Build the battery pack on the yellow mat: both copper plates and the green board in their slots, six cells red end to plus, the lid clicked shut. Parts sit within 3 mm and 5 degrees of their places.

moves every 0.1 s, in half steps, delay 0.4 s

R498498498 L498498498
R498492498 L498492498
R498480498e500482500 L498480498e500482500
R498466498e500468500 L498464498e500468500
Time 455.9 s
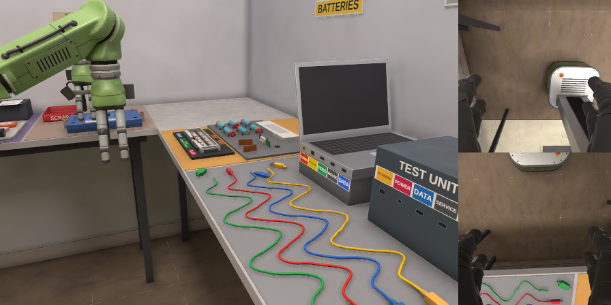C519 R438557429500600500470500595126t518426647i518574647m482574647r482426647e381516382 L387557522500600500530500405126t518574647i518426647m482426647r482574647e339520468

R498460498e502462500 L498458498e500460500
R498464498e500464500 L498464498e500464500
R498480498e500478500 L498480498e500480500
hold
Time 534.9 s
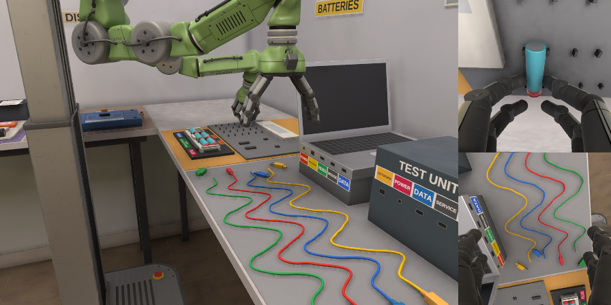C519 R528541428500600500401500488126t518426647i518574647m482574647r482426647e460502457 L516581596487591539406500467017t518516648i518483647m482485647r482516646e447520566

Lm500505500r500495500
Lm500505500r500495500
Li500501500m500501500r500499500
Lt500493498i500510497m500508496r500492496
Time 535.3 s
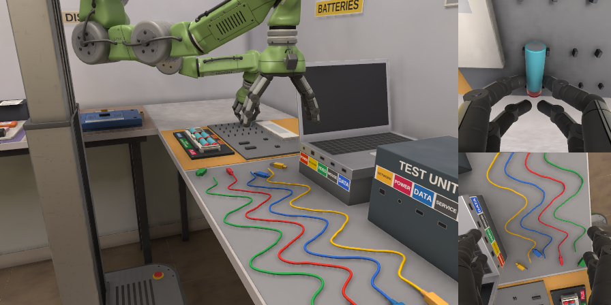C519 R528541428500600500401500488126t518426647i518574647m482574647r482426647e460502457 L516581596486591539406500467018t518516647i518482647m482490647r482510647e447520566

Lt500488496i500517494m500515492r500485492
Lt500493497i500511496m500509495r500491495
Lt500492497i500511496m500509496r500491496
Lm500510496
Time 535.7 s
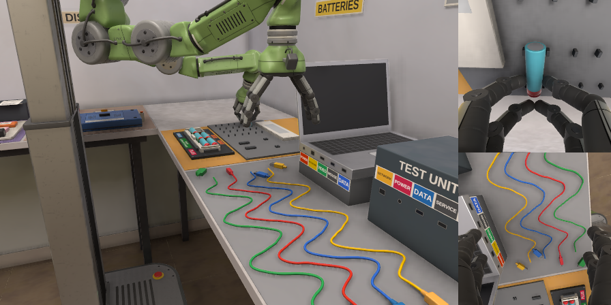C519 R528541428500600500401500488126t518426647i518574647m482574647r482426647e460502457 L516581596486591539406500467017t518516647i518483647m482493647r482507647e447520566

Li500512496r500490496
Lm500511495
Lt500491497i500513495r500489495
L498498500m500512494r500488494
L498490500t500490496i500514495
L496478500i500514494r500487494
L494464500498504500500t500489496i500515494m500513494
L492458496494510504500r500486494
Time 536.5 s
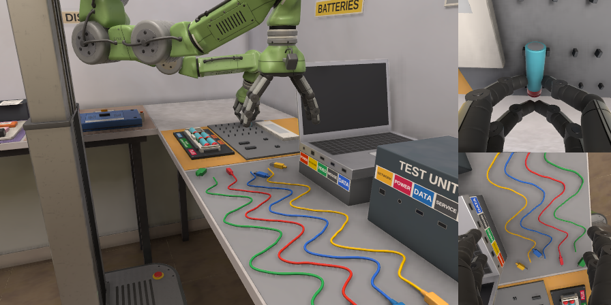C519 R528541428500600500401500488126t518426647i518574647m482574647r482426647e460502457 L516581596486591539406500467015t518515646i518484646m482495646r482506646e447520566

L482468485486530512500t500488495i500518493m500516492r500484492
L473484473477554519500t500486494i500520492m500518491r500482491
L461494463469574523500t500485493i500522490m500520489r500480489e468512499
L455496455463588523500t500484492i500523489m500521488r500479488e462516501
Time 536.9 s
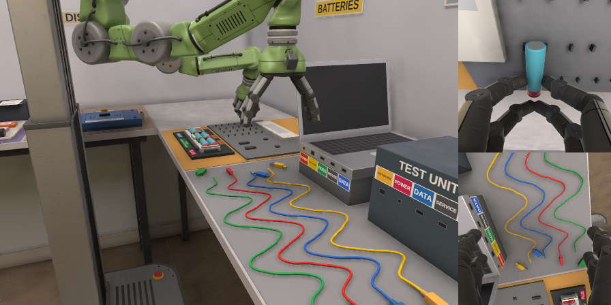C519 R528541428500600500401500488126t518426647i518574647m482574647r482426647e460502457 L515575595487592538405499469014t518514646i518484646m482495646r482506646e446518566

L453500453461596521500e460514501
L453500453459600517500t500484493e462510501
L453500453460600513500e462510501
L453500453462600507500e462510499
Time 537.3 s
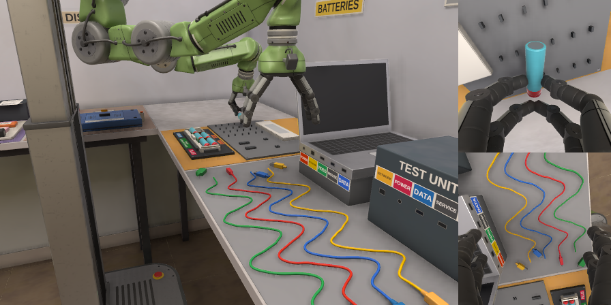C519 R528541428500600500401500488126t518426647i518574647m482574647r482426647e460503457 L509572588488596526402484515014t518514646i518485646m482495646r482505646e438520566

L453500451462600503500e460508499
L453500451462600497500e460502499
L451500451462600491500e456502499
Re500502500 L451500451462600487500e456502497
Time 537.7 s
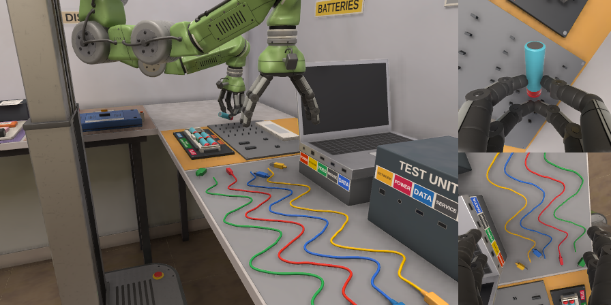C519 R528541428500600500401500488126t518426647i518574647m482574647r482426647e460502457 L499572577489599506442489581013t518514646i518485646m482495646r482505646e429523565

L453502453463598481500e458506497
L455500453463596477500
L455502453465594473500
L457504457467586471500
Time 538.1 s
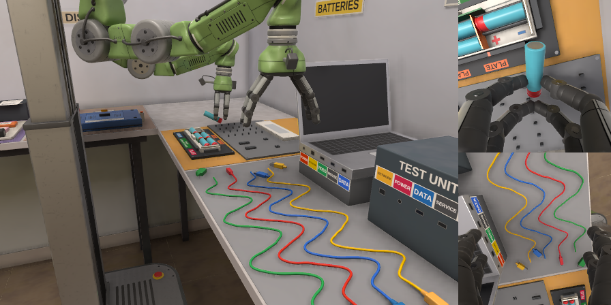C519 R528541428500600500401500488126t518426647i518574647m482574647r482426647e460502457 L489572566491599486513516598013t518514646i518485646m482495646r482505646e419524565

L467506469475564475500
L479504479484540484500
L488502490492518492500
L496500498496506498500
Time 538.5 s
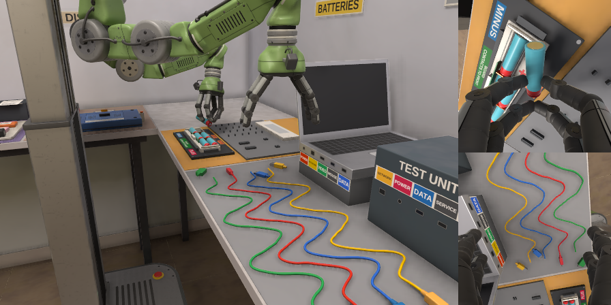C519 R528541428500600500401500488126t518426647i518574647m482574647r482426647e460502457 L480573554491594466577528558013t518514646i518485646m482495646r482505646e409527564

hold
hold
L498504500502500502500
L500506500504500502500
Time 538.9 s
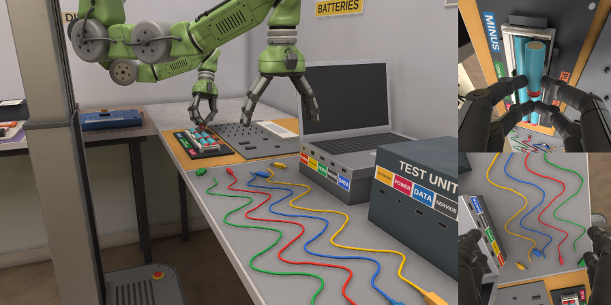C519 R528541428500600500401500488126t518426647i518574647m482574647r482426647e460502457 L476573550491591459591524533013t518514646i518485646m482495646r482505646e407529563

L500508500
L500506500502500500500
L500506498
L498506496
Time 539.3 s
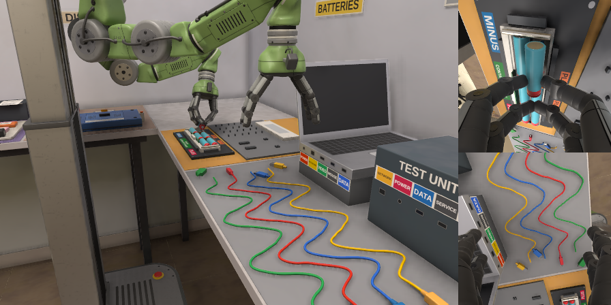C519 R528541428500600500401500488126t518426647i518574647m482574647r482426647e460502457 L476574550490591459591525533013t518514646i518485646m482495646r482505646e408529563

L498508500494498498500
L498508502490498496500
L496506504492500496500
Lt500488495i500518493m500516492r500484492
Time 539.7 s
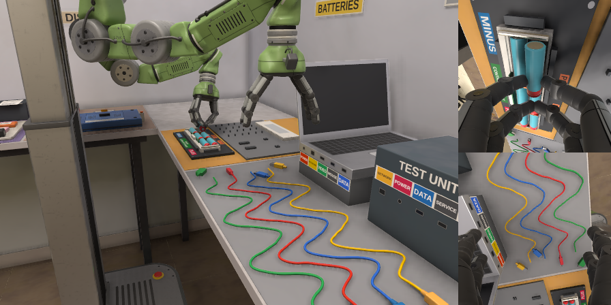C519 R528541428500600500401500488126t518426647i518574647m482574647r482426647e460502457 L477576550490591460591525533013t518514646i518485646m482495646r482505646e408530563

Lt500496499i500506498m500506498r500494498
L498500500t500501500i500499500m500499500r500501500
Lt500501500i500499500m500499500r500501500
Lt500502499i500498499m500498499r500502499
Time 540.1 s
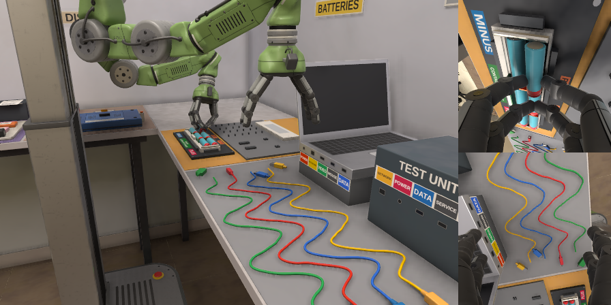C519 R528541428500600500401500488126t518426647i518574647m482574647r482426647e460502457 L477577550492589456592524532013t518514646i518485646m482495646r482505646e407531563

Lt500502499i500498499m500498499r500502499
Lt500506500i500494500m500492500r500508500
Lm500488501r500512501
Lt500502501i500498501
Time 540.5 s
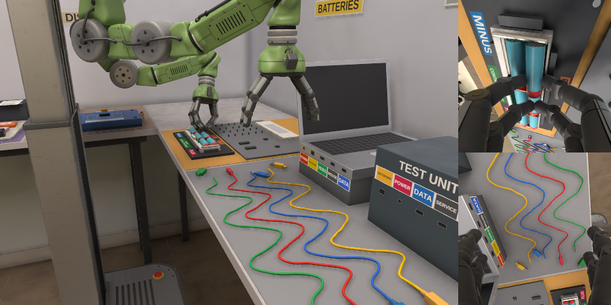C519 R528541428500600500401500488126t518426647i518574647m482574647r482426647e460502457 L477577550492589456592524532017t518516647i518483647m482493646r482507646e407531563

Li500501500
Lm500497500
Li500501500
Lm500499500
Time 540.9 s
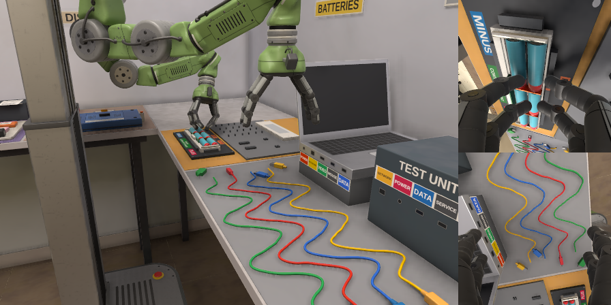C519 R528541428500600500401500488126t518426647i518574647m482574647r482426647e460502457 L477577550492589456592524532027t518521646i518478646m482485646r482516646e407531563

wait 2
L498492500
L498486500
L502480502
L512476504502500500500t500502500i500498500m500498500r500502500
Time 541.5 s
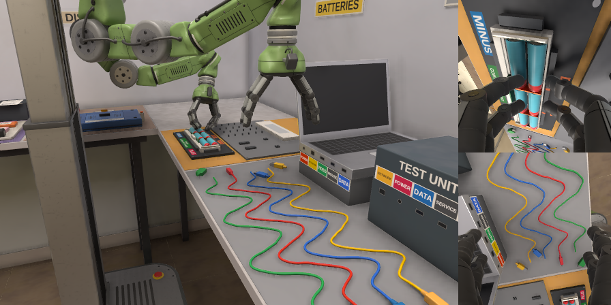C519 R528541428500600500401500488126t518426647i518574647m482574647r482426647e460502457 L477577550492589456592524532025t518520647i518479647m482480647r482520647e407531563

L540480509508500498500t500508500i500493500m500492500r500508500
L570490514514502496500t500513500i500487500m500487500r500513500
L597496523520502497500t500516500i500484500m500483500r500517500
L613498527522502495500
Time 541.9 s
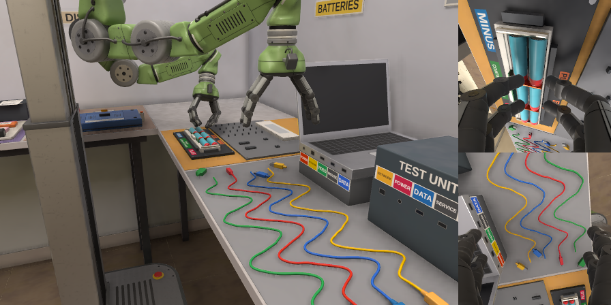C519 R528541428500600500401500488126t518426647i518574647m482574647r482426647e460502457 L478573550492590457592524532025t518520647i518479647m482480647r482520647e408529564

L621498528524502493500
L623498528526502493500m500497500
L623496528526502493500
L621498528524502493500
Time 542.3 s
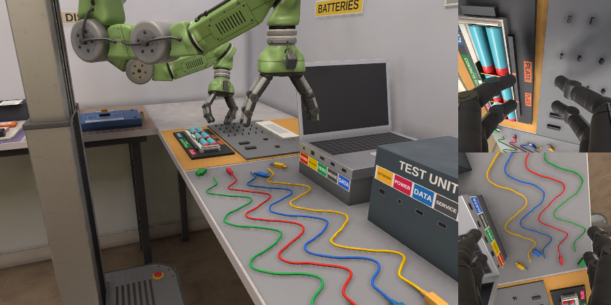C519 R528541428500600500401500488126t518426647i518574647m482574647r482426647e460503457 L498573555493595469593518533056t518536647i518465647m482464647r482536647e427527565

L617506528524502493500
L607514525524502493500
L581518520518502493500
L552516514512502492500
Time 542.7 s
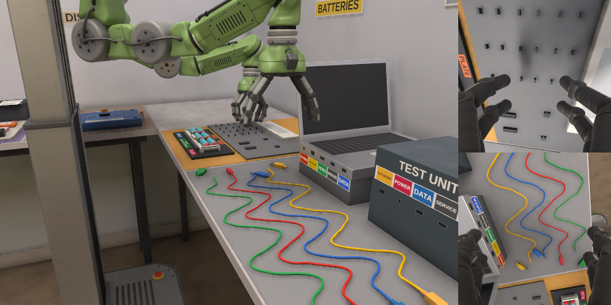C519 R528541428500600500401500488126t518426647i518574647m482574647r482426647e460503457 L525573561495599486594509534061t518538647i518462647m482462647r482539647e452521565

L522510509
hold
hold
hold
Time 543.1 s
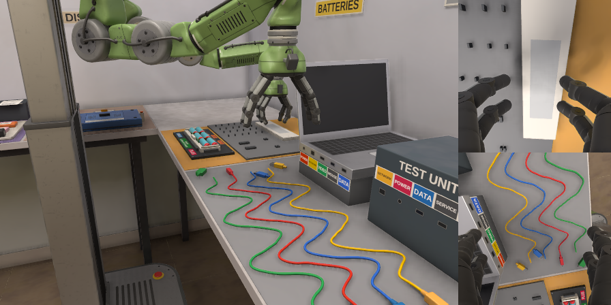C519 R528541428500600500401500488126t518426647i518574647m482574647r482426647e460502457 L544577565498600499594502533061t518538647i518462647m482462647r482539647e468511564

L498506498
L498514496500500498500
L496518498
L496518500
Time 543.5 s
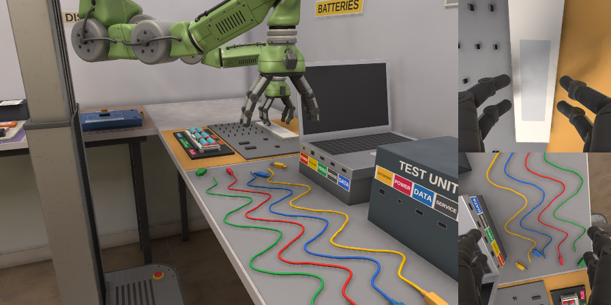C519 R528541428500600500401500488126t518426647i518574647m482574647r482426647e460502457 L545577566500600500594500533061t518538647i518462647m482462647r482539647e468511564

L496514502
L496508502
hold
hold
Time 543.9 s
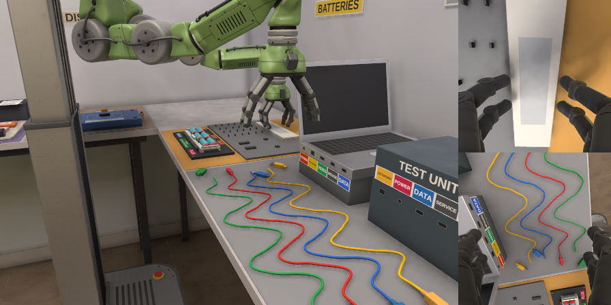C519 R528541428500600500401500488126t518426647i518574647m482574647r482426647e460502457 L545581565500600500594500533061t518538647i518462647m482462647r482539647e467512564

Lt500497500m500503500r500497500
L498500500t500494500m500505500r500495500
Lt500499500m500501500
Lt500499499i500501500r500499500
Lt500493499i500511499m500510499r500492499
Lt500493499
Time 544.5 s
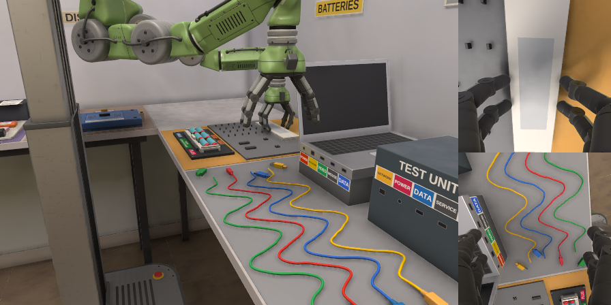C519 R528541428500600500401500488126t518426647i518574647m482574647r482426647e460502457 L545582565500600500594500533060t518537647i518462647m482462647r482537647e467512564

Li500509499
Lr500492499
Lt500493499i500509499m500510499r500490499
L496502502i500510498m500510498r500490498
Lt500491498i500511498m500512498r500489498
L496502502t500491499i500513498m500514498r500487498
L496492502t500493498i500512498m500512498r500487497
L496480502t500492498i500513498m500514497r500485497
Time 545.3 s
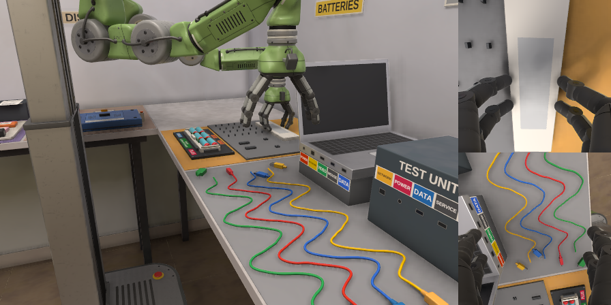C519 R528541428500600500401500488126t518426647i518574647m482574647r482426647e460502457 L545582565501600500594499533055t518534647i518464647m482464647r482535647e467512564

L494462500t500491498i500515497m500515497r500484497
L486454496t500490498i500516497m500517496r500482496
L462464487t500489497i500517496m500518496r500481495
L437482474500500502500t500488497i500519495m500519495r500479495
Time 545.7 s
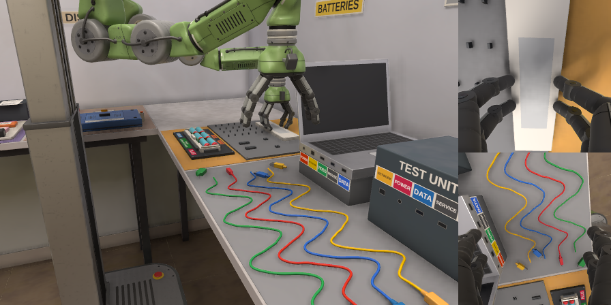C519 R528541428500600500401500488126t518426647i518574647m482574647r482426647e460502457 L545581565500600500594500533047t518530646i518468646m482468646r482533646e467512564

L413496463498500504500t500487497i500520495m500521495r500478495
L401500457t500486496i500521494m500522494r500477494
L393502455498500504500t500485496i500523494m500523493r500475493
L393500455498500506500
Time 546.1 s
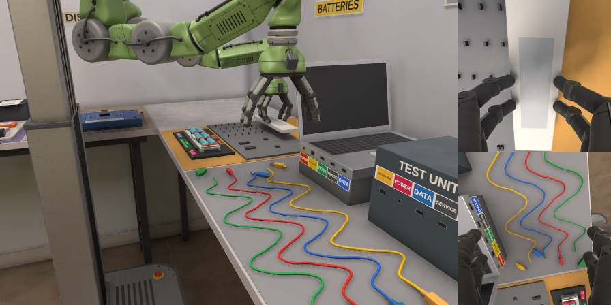C519 R528541428500600500401500488126t518426647i518574647m482574647r482426647e460502457 L539573563501600500594499533047t518530646i518468646m482468646r482533646e460517562

L393500455
L393502455500500506500
L395502455498500506500
L395502455498500506500
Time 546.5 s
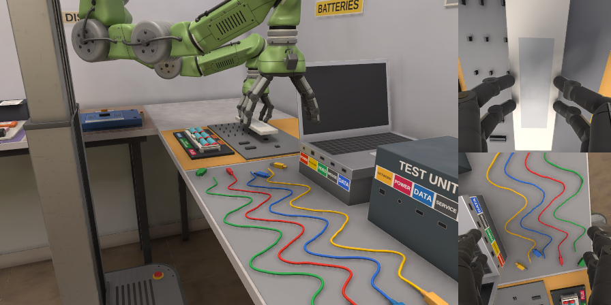C519 R528541428500600500401500488126t518426647i518574647m482574647r482426647e460502457 L518573554499600499594501533047t518530646i518468646m482468647r482533647e441525559

L397504457498500506500
L405504459498500506500
L427504470
L453504481
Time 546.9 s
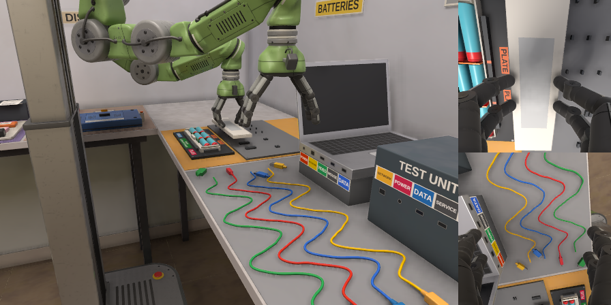C519 R528541428500600500401500488126t518426647i518574647m482574647r482426647e460502457 L496573544497600499594503533047t518530646i518468646m482468647r482533647e421528558

L478502491e490506502
L492500498
hold
hold
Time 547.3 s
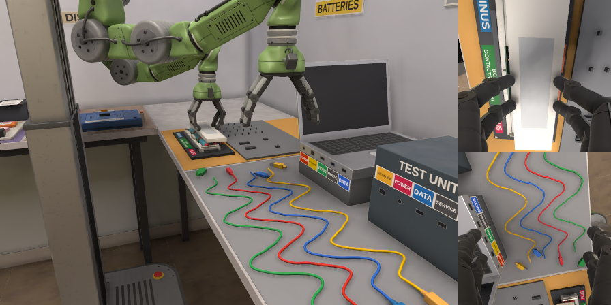C519 R528541428500600500401500488126t518426647i518574647m482574647r482426647e460502457 L478574536495600498594505533047t518530646i518468646m482468647r482533647e409528560

hold
hold
hold
hold
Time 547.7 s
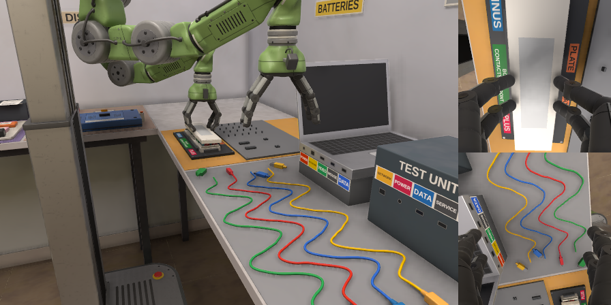C519 R528541428500600500401500488126t518426647i518574647m482574647r482426647e460503457 L477574535494600498594506533047t518530646i518468646m482468647r482533647e409529560

hold
L496500500498500502500
L496502500
L496506502
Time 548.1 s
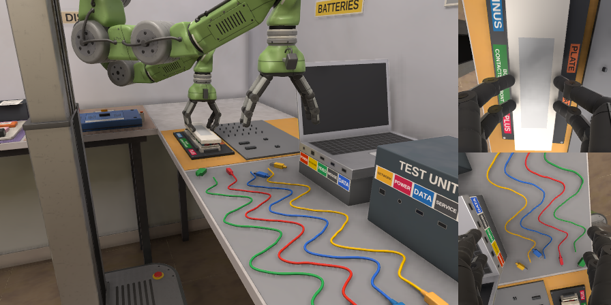C519 R528541428500600500401500488126t518426647i518574647m482574647r482426647e460503457 L476574535494600498594506533047t518530646i518468646m482468647r482533647e409529560

L496506502
L496504500
L494502498
L492504498502500494500
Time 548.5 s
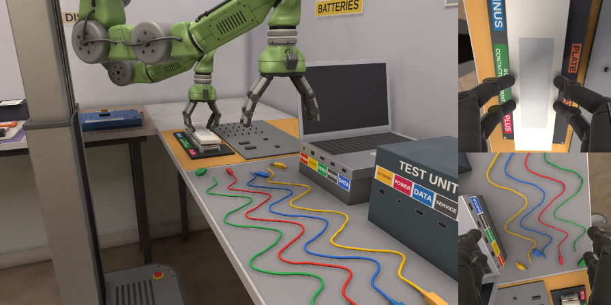C519 R528541428500600500401500488126t518426647i518574647m482574647r482426647e460503457 L476575535493600497594508533047t518530646i518468646m482468647r482533647e409529560

L492506500504500490500
L494506500502500490500
L496508502502500494500
hold
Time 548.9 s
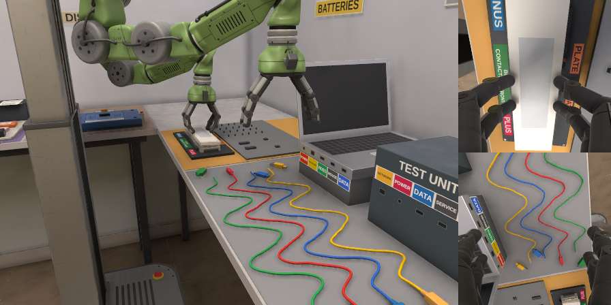C519 R528541428500600500401500488126t518426647i518574647m482574647r482426647e460503457 L476576535495600498594506533047t518530646i518468646m482468647r482533647e408530561

hold
hold
L498506500
L498512500
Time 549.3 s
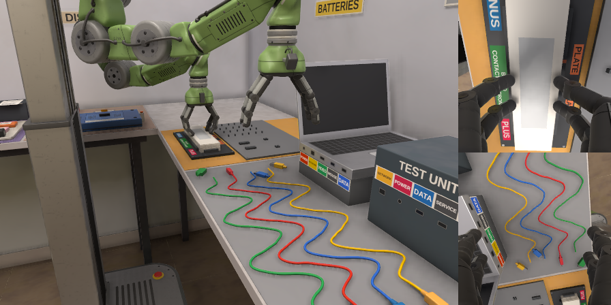C519 R528541428500600500401500488126t518426647i518574647m482574647r482426647e460503457 L475577535500600500594500533047t518530646i518468646m482468646r482533647e405532561

L498518500
L496524502500500500500
L496528502
L498528500
L498530502
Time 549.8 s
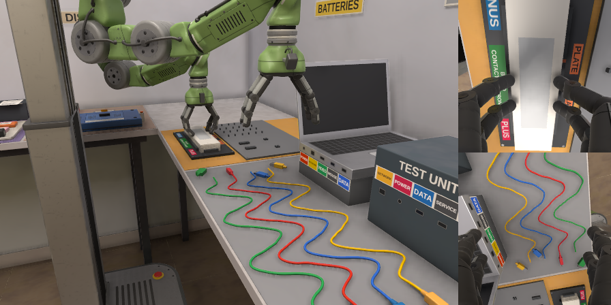C519 R528541428500600500401500488126t518426647i518574647m482574647r482426647e460503457 L475577535500600500594500533047t518530646i518467646m482468646r482533646e405532561

hold
hold
L496520500
L496510500
